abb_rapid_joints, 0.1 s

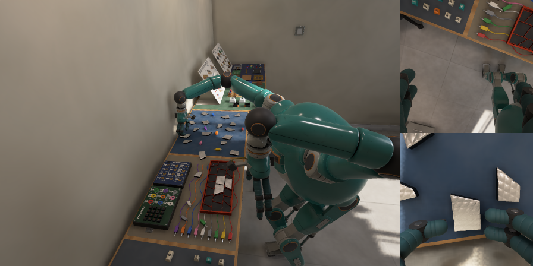R joints 125 84 -102 81 108 -79 -46, 572 -407 28, 0 1 -100, 41 91 1, 42, tips 0 -31 130, 12 29 131, -12 29 131. L joints 51 135 0 104 -44 100 -66, 368 378 266, 0 0 -100, 0 -100 0, 126, tips 0 75 145, 12 -74 147, -12 -74 147. Torso joints 348. Base. Camera 535 865 786, -4 -85 -52, -99 9 -8
T_ROB_R: MoveAbsJ [125.0,84.5,-101.9,81.1,108.4,-78.9,-46.1], vmax, fine, tool0;
T_ROB_R: g_MoveTo 42.3;
T_ROB_R: Set_thumb [0.0,-30.6,129.5];
T_ROB_R: Set_index [11.5,29.1,130.6];
T_ROB_R: Set_middle [-11.5,28.7,130.6];
T_ROB_L: MoveAbsJ [50.8,134.8,0.1,104.0,-44.0,99.5,-65.7], vmax, fine, tool0;
T_ROB_L: g_MoveTo 126.1;
T_ROB_L: Set_thumb [0.0,75.1,145.4];
T_ROB_L: Set_index [11.5,-74.1,146.5];
T_ROB_L: Set_middle [-11.5,-74.1,146.5];
Set_torso [348.0];
Set_base [0.0,0.0,0.0];

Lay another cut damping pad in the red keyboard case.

T_ROB_R: MoveAbsJ [124.9,84.4,-101.9,81.1,108.4,-78.8,-46.1], vmax, fine, tool0;
T_ROB_R: g_MoveTo 42.5;
T_ROB_R: Set_thumb [0.0,-30.6,129.6];
T_ROB_R: Set_index [11.5,29.2,130.5];
T_ROB_R: Set_middle [-11.5,28.8,130.5];
